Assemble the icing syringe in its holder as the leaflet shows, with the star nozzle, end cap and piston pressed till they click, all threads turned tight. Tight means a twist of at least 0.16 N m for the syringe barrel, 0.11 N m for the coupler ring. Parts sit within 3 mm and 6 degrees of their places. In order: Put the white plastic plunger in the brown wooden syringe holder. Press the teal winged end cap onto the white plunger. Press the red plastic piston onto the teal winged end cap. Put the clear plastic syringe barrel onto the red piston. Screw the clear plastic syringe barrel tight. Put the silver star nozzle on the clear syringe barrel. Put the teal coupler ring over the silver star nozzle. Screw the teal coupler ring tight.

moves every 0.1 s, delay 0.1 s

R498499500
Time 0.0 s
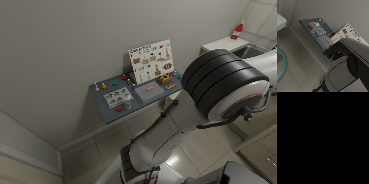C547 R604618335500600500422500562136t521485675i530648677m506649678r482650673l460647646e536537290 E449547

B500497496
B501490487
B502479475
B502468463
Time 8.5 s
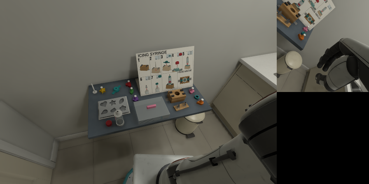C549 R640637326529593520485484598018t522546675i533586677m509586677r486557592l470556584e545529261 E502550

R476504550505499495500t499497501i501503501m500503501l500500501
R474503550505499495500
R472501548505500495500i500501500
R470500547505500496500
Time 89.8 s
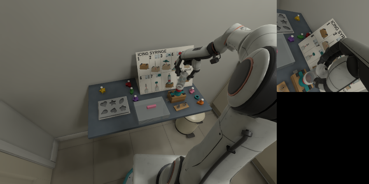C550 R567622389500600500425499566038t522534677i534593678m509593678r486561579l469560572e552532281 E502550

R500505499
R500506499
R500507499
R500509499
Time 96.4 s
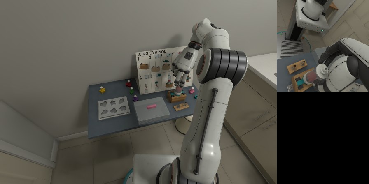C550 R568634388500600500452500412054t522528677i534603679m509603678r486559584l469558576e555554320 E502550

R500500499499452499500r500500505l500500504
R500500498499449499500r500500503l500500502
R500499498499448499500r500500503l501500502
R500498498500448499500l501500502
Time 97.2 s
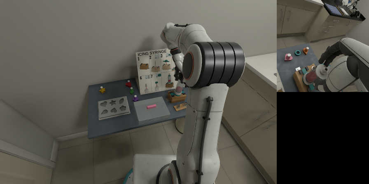C550 R569634388499600500580500440053t522529677i533604679m509603678r486557594l470556584e541541305 E502550

R500499499501448499500
R500498499501449500500
R500498499501450500500
R500499499502454500500
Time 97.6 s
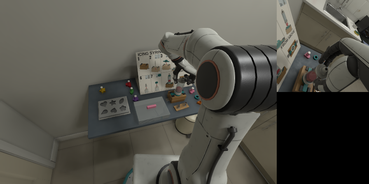C550 R569634389499600498597501524053t522529677i533604679m509603678r486557594l469555585e541530278 E502550

R500499499502459500500
R499499499501462501500
R500498499501468501500
R501498500502476501500
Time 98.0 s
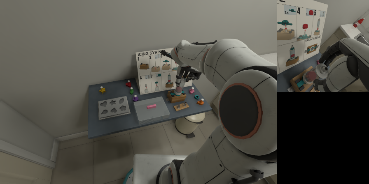C550 R568635389500600498570502571053t522529677i533604679m509603678r486557594l470555585e542529268 E502550

R500498500502482501500
R500499499501482500500
R501499499501482500500
R501499500501483501500
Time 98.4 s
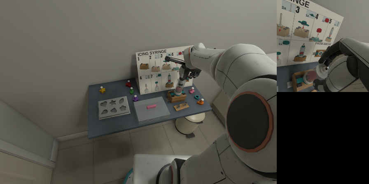C550 R568634389500600499543501590053t522529677i533604679m509603678r486557594l470555585e542529264 E502550

R501499500501483501500
R500499500501483501500
R500499499500483501500
R500499499500483501500
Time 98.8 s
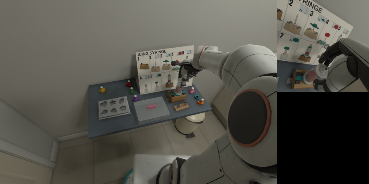C550 R568634389500600499514501599053t522529677i533604679m509603678r486557594l470555585e543529265 E502550

R500499500501483501500
R500500500501482501500
R500500500500479501500
R500499500500476501500
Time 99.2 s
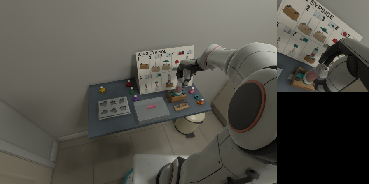C550 R568634389500600500490500600053t522529677i533604679m509603678r486557594l470555585e544529267 E502550

R500499500500474501500
R500500499500472501500
R500500499499466501500
R500500499499460501500
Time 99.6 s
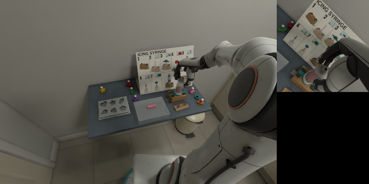C550 R568634389500600500447500585053t522529677i533604679m509603678r486557594l470555585e550531279 E502550

R500500499499456501500
R500501499499451501500
R501501499499455501500
R500501499498465501500
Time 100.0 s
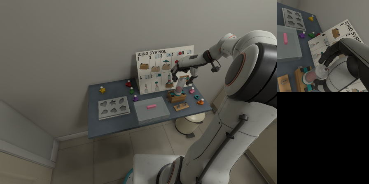C550 R567634389500600501408500540053t522529677i533604679m509603678r486557594l470555585e557536292 E502550

R500500498498480500500
R500500498498492500500
hold
hold
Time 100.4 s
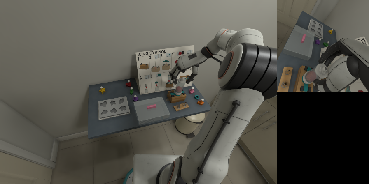C550 R568634389500600501400499506053t522529677i533604679m509603678r486557594l470555585e560541301 E502550

Rt499501500i500497500m500498500
Rt499505500i500493500m500494500
R499499499499501500500t500505500i500493500
Rt500505500i500493500m500494500
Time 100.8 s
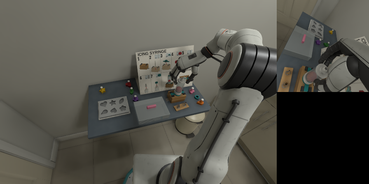C550 R567634389499600500400499506048t521531677i533600679m509601678r486557594l470555585e560541302 E502550

R500499499500501500500t500499500i500493500m500494500
R500499498501502500500i500498499m500494499
R500499498501504500500t500503499i500496499m500499499
R501499499500512500500t501512498i500494498m500497498r500500498l501500498
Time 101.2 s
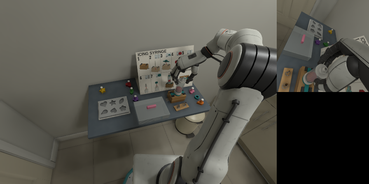C550 R567634389499600499400499508042t521531677i534594679m509594679r486557594l470555585e560541301 E502550

R501499499500523500500t502520496i499490498m499492497r500500496l501501496
R500499499500536500500t503523495i498488497m499490497r500500496
R500499499501545499500t503524494i498487496m499489496r500500496l501501496
R501499499501548499500r500500496l501501497
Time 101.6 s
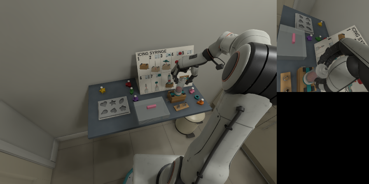C550 R567634389499600498412500548038t521534676i534593678m509594678r486557590l470556581e556535289 E502550

R501499499502545499500r500500496l501501497
R501499499502538499500i498487497r500501496l500501497
R500499498502531499500
R500499498501528499500r500501496l500501497
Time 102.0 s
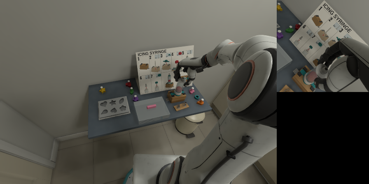C550 R568634389499600498453501588038t521534676i534593678m509594677r486557586l470558577e549530277 E502550

R500499498501527499500
R500499499501524499500r499501497l500501497
R500499499500520499500
R500499499500518499500r499502498
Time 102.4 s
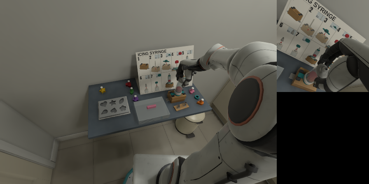C550 R568634389498600500491500600038t521535676i534594678m509594678r486558582l470559574e544529268 E502550

R500499499500517499500
R500499498500516499500
R500499499500517499500r500502499
R500499499500517499500
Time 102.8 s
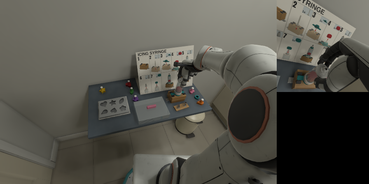C550 R568634389498600500521500598038t521535676i534594679m509594678r486560580l469559573e542529264 E502550

R501499499500517499500
R500499499499518499500
R500499499499518499500
R501499499500518499500
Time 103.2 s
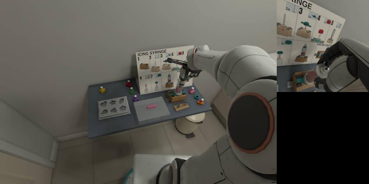C550 R568635389499600500547501588038t521535676i534594679m509594678r486561580l469559572e542529264 E502550

R501499498500518500500
R500499499499524500500
R500499499499532500500
R500499499499537499500
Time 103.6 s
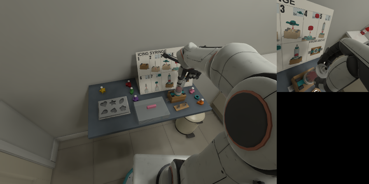C550 R568635389499600500574501568038t521535676i534594679m509594678r486561580l469559572e542529269 E502550

R500499499499542499500
R501499499499547500500
R501499498499550500500
R500499498499551500500
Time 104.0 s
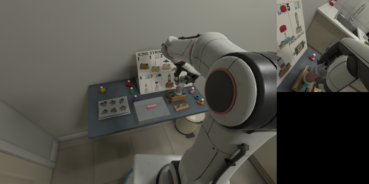C550 R569635388500600502600500508038t521534676i534593678m509593677r486561580l469559572e540532286 E502550

R500499499498552500500
R500499499498552501500
R500499498499551501500
R500499498499551501500
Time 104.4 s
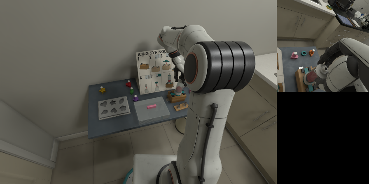C550 R568635388501600501582500442038t521534676i534593679m509593678r486561580l469559572e540540303 E502550

R500499499500551502500
R500499499500552502500
R500499499500552502500
R500499499500551502500
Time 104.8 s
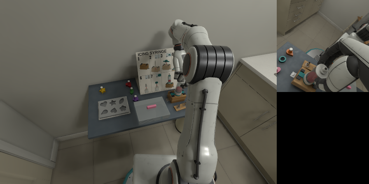C550 R568635388502600500517500401038t521534676i534593678m509593678r486561580l469559572e547551318 E502550

R500499499501549502500
R500499499501545502500
R500499499501539502500t505524494i497486496m500491497
R500499500502532502500
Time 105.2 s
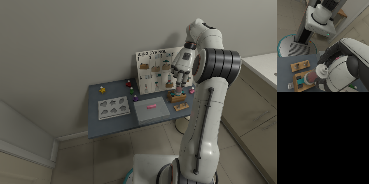C550 R568635388502600498446500416038t520534676i534593678m508593678r486561580l469559572e556554320 E502550

R500498499502521502500
R500498499502510502500
hold
hold
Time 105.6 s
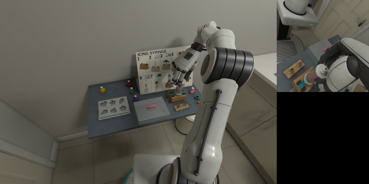C550 R567635388501600498421500438038t521534676i533593678m509593678r486561580l469559572e559552317 E502550

Rt503518496i499490497m500493498
R500498499501499501500t501506499i500496499m500498499
Rt500499500i500501500m500501500
R500499499501498500500t500499500m500501500
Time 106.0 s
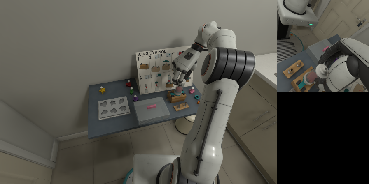C550 R567635388500600499421499438040t521533677i534594679m509594678r486561580l469559572e560552316 E502550

Rt500499500i499502500m500502500
R500499500500496500500t500498500i500502500m500502500
R500499500500488500500t500495500i500507500m500507500r500499502l500499502
R500499499500478500500i500508500m500507500r500500505
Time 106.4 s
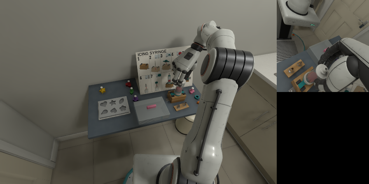C550 R567635388500600499425500434045t521530677i533597679m509597678r486561580l469559572e559552317 E502550

R500500498500467500500t501499500r500498505l501497507
R499500499500460500500t501502500i500502499r500495506l501498505
R499500499499455500500r500497506
R500500499499451499500r500498505l500500502
